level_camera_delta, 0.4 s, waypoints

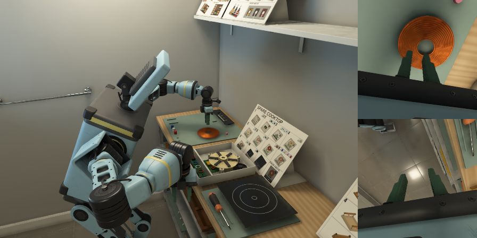R -17 705 807, -1 100 1, 100 1 1, 44. L 157 767 1609, 0 100 0, 17 0 -99, 22. Base. Camera 855, -2 42 91, 100 4 0

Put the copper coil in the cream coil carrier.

R500500500 L498526524500488500499 B500500500
